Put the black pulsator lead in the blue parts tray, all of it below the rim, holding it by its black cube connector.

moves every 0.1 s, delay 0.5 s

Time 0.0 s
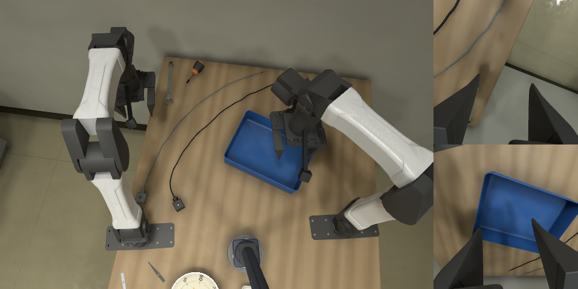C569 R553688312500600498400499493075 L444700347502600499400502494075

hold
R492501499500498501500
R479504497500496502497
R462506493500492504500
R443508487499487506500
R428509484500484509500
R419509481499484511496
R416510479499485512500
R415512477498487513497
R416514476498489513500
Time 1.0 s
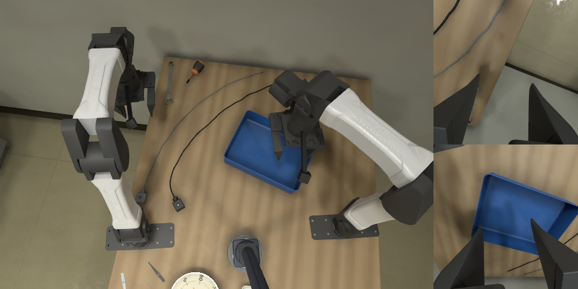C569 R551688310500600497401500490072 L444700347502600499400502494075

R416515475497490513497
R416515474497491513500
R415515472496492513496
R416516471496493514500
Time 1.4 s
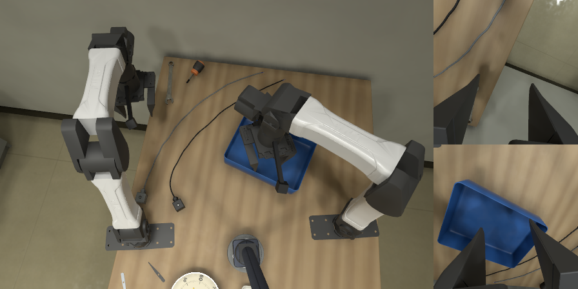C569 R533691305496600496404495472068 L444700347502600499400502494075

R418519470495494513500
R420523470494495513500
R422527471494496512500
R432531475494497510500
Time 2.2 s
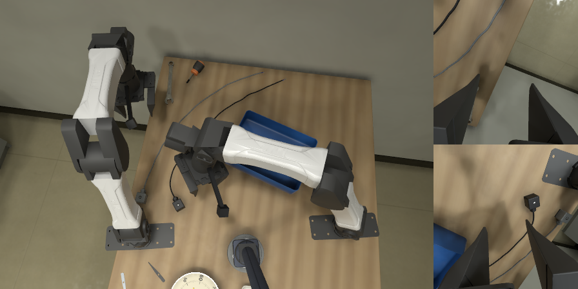C569 R493700291480598490414478454058 L444700347502600499400502494075

hold
hold
hold
hold
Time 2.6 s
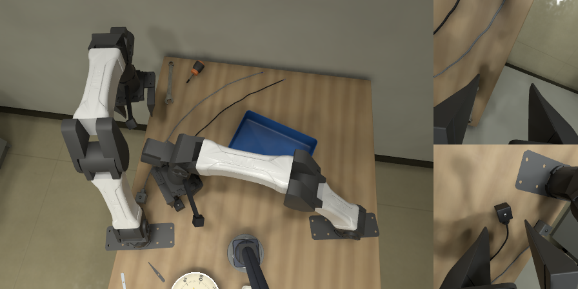C569 R475709284474595486418470451055 L444700347502600499400502494075

R493511500499499503500
R495521503499498503500
R495533503499497503500
R497542502499497501500
R495538501499497500500
R491531501499497501500
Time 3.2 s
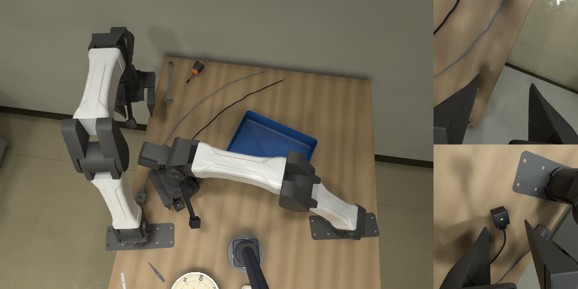C569 R474711283474595484418470452055 L444700347502600499400502494075

R491526501
hold
hold
R497510500498499501460
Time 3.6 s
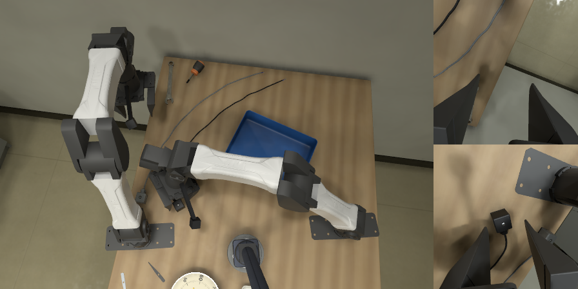C569 R474717284474595484418469451055 L444700347502600499400502494075

R497508500498499501460
R498508499498499500460
R499511500499499500490
R500515501500499498490
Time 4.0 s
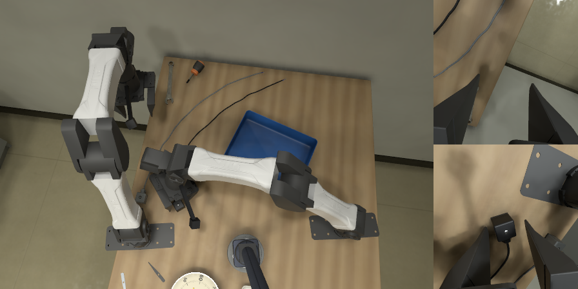C569 R473723284474595484419469450055 L444700347502600499400502494075

R500515501500499498490
R500515501500499498490
hold
hold
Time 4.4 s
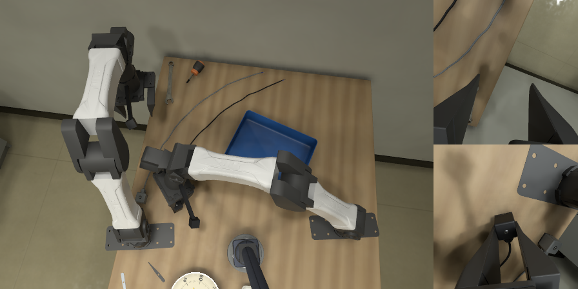C569 R472722284472594483420467450028 L444700347502600499400502494075

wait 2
R502501503500501501500
R505486505499503505500
R509465507497507511500
R514443510496510517500
R516421513495512523500
R512402516495512531500
R511396517496511535500
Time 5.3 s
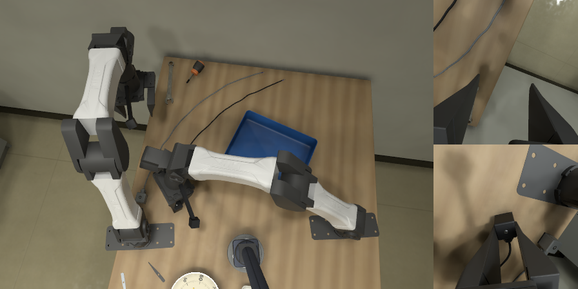C569 R472722284472594483420467450027 L444700347502600499400502494075

R515401516496509535500
R521410516498506532500
R525417516499503530500
R529420517502501528500
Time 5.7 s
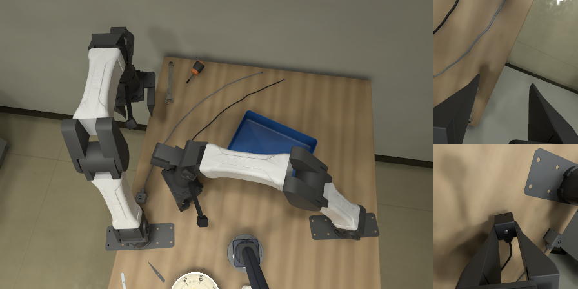C569 R478716286467593482418463456027 L444700347502600499400502494075

R533419518505500528500
R536418519508500527500
R538418518510499527500
R538418518513500526500
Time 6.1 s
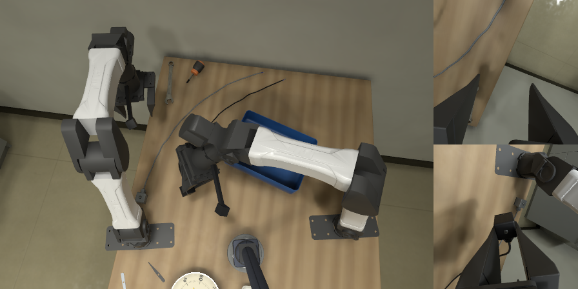C569 R484688292440579487429439464027 L444700347502600499400502494075

R537420517514500524500
R537420517516501523500
R537417517519501523500
R538412516521503523500
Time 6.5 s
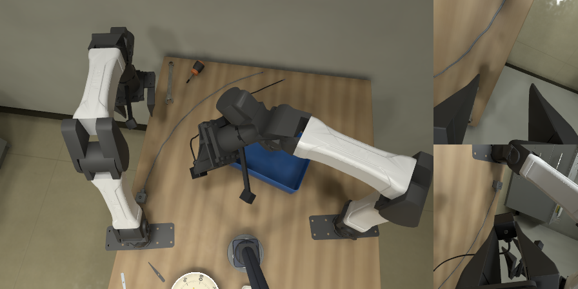C569 R493667298423563493443426465027 L444700347502600499400502494075

R541410514524504523500
R541408510525505523500
R540408507526506522500
R537407505525507522500
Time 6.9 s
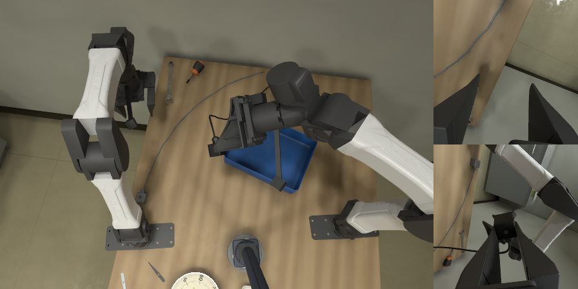C569 R504648305411546502457419459027 L444700347502600499400502494075

R534405505525508522500
R533404506524510522500
R531404508523511522500
R529404513521512522500
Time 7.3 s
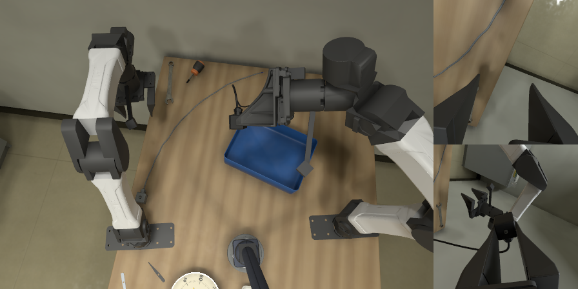C569 R514627312405528516468421449027 L444700347502600499400502494075

R526406517519513522500
R526409516516512522500
R528418509511511521500
R532441491501508516500
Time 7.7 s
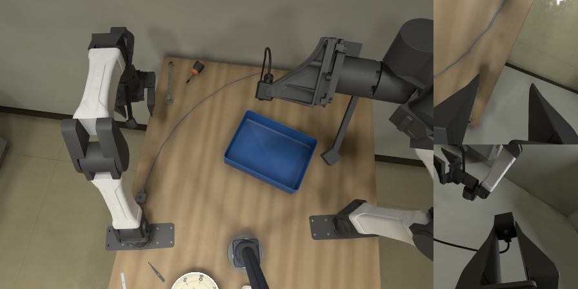C569 R524605316405507529475428436027 L444700347502600499400502494075

R535466471491505510500
R533494460483503503500
R528520457475500498500
R521539461469498494500
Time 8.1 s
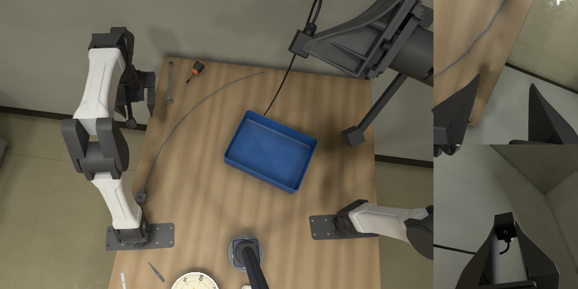C569 R532579320410483540479437425027 L444700347502600499400502494075

R515550470467497493500
R509551481468497493500
R505548490470497494500
R502538497476498495500
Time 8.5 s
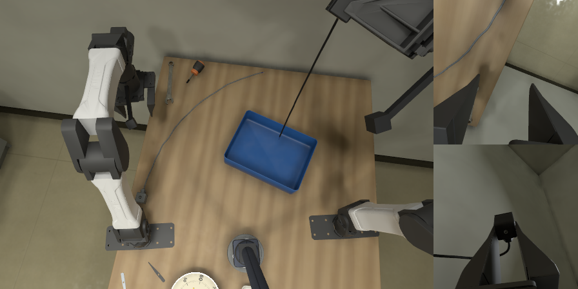C569 R540566320416472546481436425027 L444700347502600499400502494075

hold
hold
hold
R500506500495499500500
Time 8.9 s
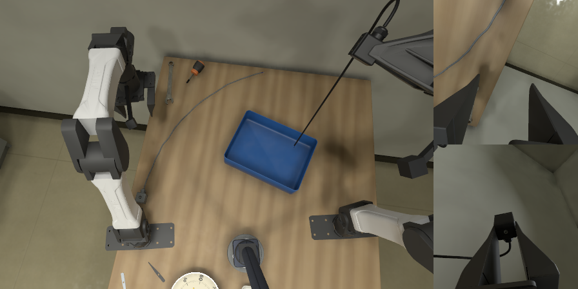C569 R547573308416486552477422441027 L444700347502600499400502494075

hold
hold
hold
R499504500
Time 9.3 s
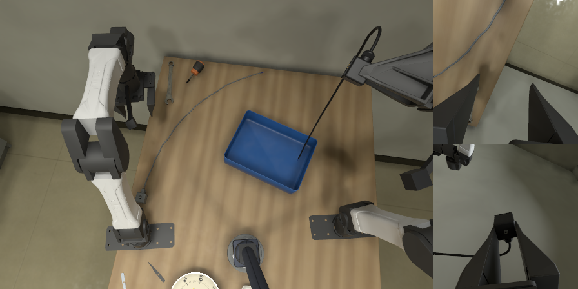C569 R548581307415498552474415455027 L444700347502600499400502494075

hold
hold
hold
hold
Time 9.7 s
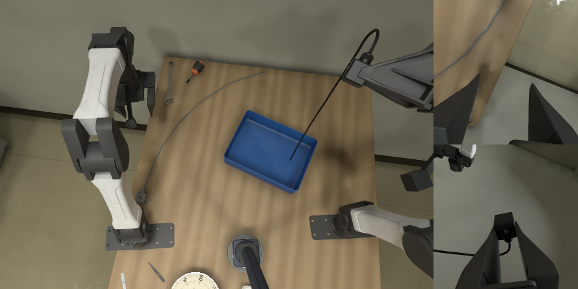C569 R548582307415499552474414456027 L444700347502600499400502494075

hold
hold
hold
hold
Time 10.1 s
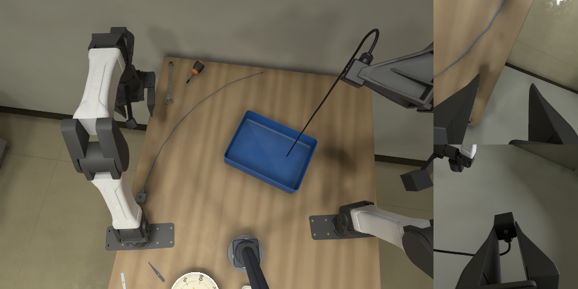C569 R548582307415499552474414456027 L444700347502600499400502494075

hold
hold
R490511501493497500500
R480518501489494499500
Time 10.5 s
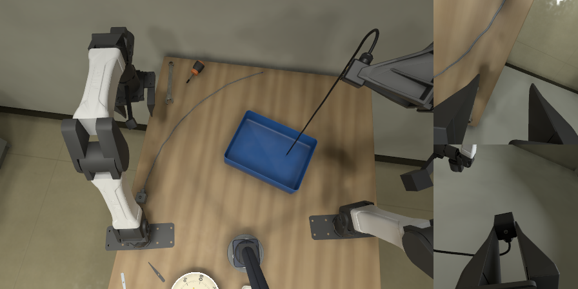C569 R548582307415499552474414456027 L444700347502600499400502494075

R467528500483491497500
R458535500480490495500
R452543501477492492500
R448553502474494489500
R447562502474499486500
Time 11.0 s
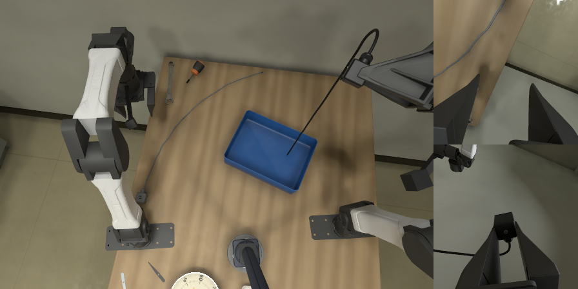C569 R548582307414499552475414456027 L444700347502600499400502494075

R451567500474504483500
R461571497476510482500
R473570496479516482500
R489571499482522482500
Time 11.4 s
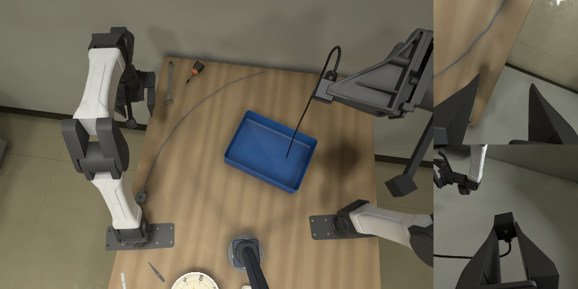C569 R537589303408507538478409464027 L444700347502600499400502494075

R503571503485526483500
R514568508489529485500
R520567514491530485500
R521568521491530485500
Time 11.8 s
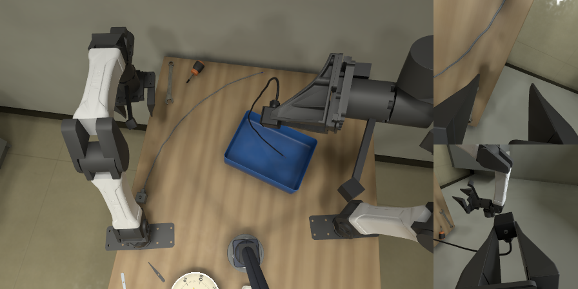C569 R522605300408527527467407483027 L444700347502600499400502494075

R519570527490528484500
R517572530487525483500
R515572529484520483500
R513568528481517484500
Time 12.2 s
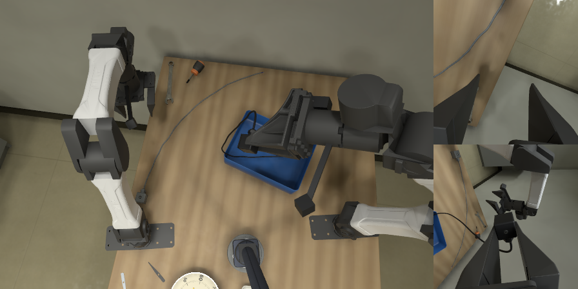C569 R517627298419548533450414503027 L444700347502600499400502494075

R511567529478514484500
R511566525475511485500
R513564520473509488500
R520562515474510490500
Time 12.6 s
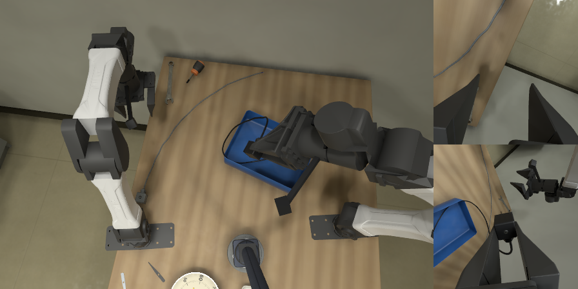C569 R522646302436562545441423523027 L444700347502600499400502494075

R526561510478513491500
R533561504486516490500
R537561499494517489500
R537562497499517487500
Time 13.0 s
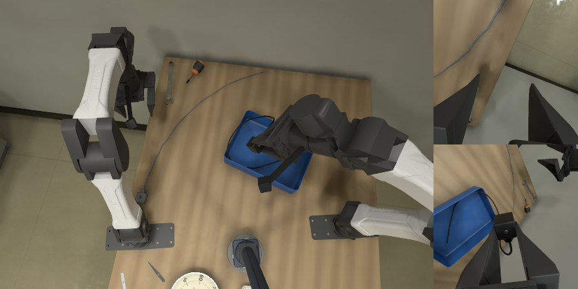C569 R525661311451575544437435541027 L444700347502600499400502494075

R536560499503516486500
R530561503501514486500
R523566506496512487500
R513567504489508489500
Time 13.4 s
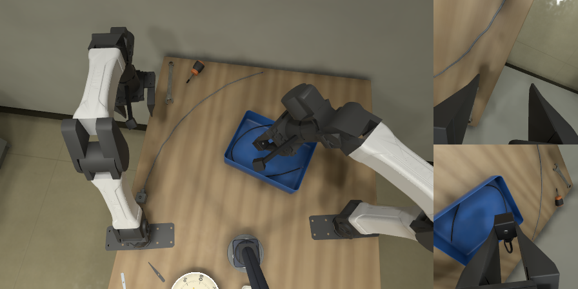C569 R532680318466589531437454562027 L444700347502600499400502494075

R505566503484505493500
R499558503482503497500
R494548501482502501500
R492533500
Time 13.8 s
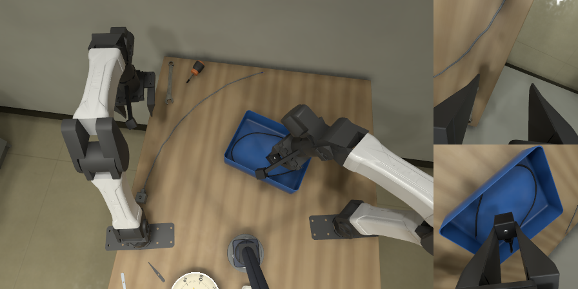C569 R543699314484595529439468572027 L444700347502600499400502494075

hold
R493514498495499503500
hold
hold
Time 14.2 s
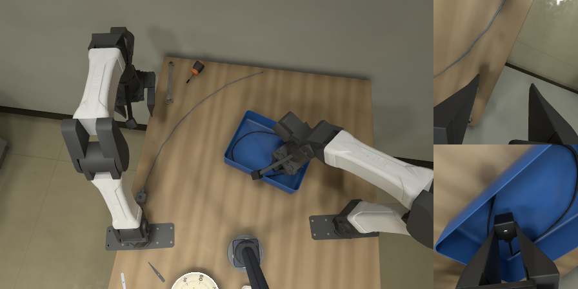C569 R547718314498599517441486579027 L444700347502600499400502494075

hold
hold
hold
R498513500498499500523
